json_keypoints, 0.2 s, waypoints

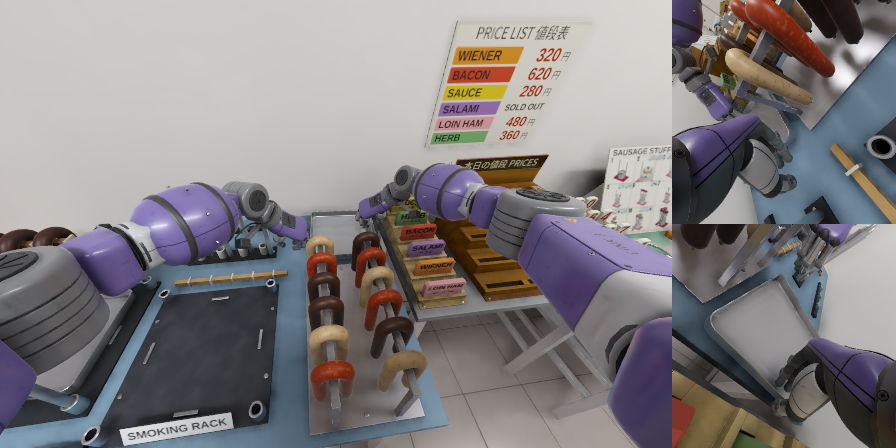R 666 -357 824, 33 -28 -90, 37 92 -14, 18, tips 15 30 124, 24 62 125, 6 63 125, -10 40 66. L 631 -74 860, 45 12 -89, 21 95 23, 17, tips 15 -31 124, 23 -63 125, 6 -63 125, -10 -40 66. Base. Camera 169 -31 1309, 71 -28 -64, -37 -93 0
{"right": {"points": [626.4, -324.3, 932.3, 658.8, -374.7, 826.6, 672.9, -340.1, 821.2], "thumb": [15.2, 30.0, 124.4], "index": [23.5, 62.3, 124.8], "middle": [6.5, 63.2, 125.1], "ring": [-10.0, 40.1, 66.3]}, "left": {"points": [576.8, -87.7, 966.4, 634.6, -55.8, 864.5, 626.8, -91.4, 855.8], "thumb": [15.3, -30.7, 124.5], "index": [23.4, -63.4, 125.5], "middle": [6.1, -62.9, 125.5], "ring": [-9.8, -40.2, 66.2]}, "base": [0.0, 0.0, 0.000]}

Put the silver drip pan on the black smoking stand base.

{"right": {"points": [626.1, -325.1, 930.2, 658.6, -375.1, 824.5, 672.1, -341.8, 819.1], "thumb": [15.2, 32.5, 124.4], "index": [23.6, 61.4, 125.5], "middle": [6.5, 60.7, 125.1], "ring": [-10.0, 40.4, 66.7]}, "left": {"points": [577.0, -87.8, 966.2, 634.7, -55.9, 864.2, 626.9, -91.6, 855.6], "index": [23.9, -63.7, 125.5], "ring": [-9.8, -40.4, 66.7]}, "base": [0.0, 0.2, 0.000]}
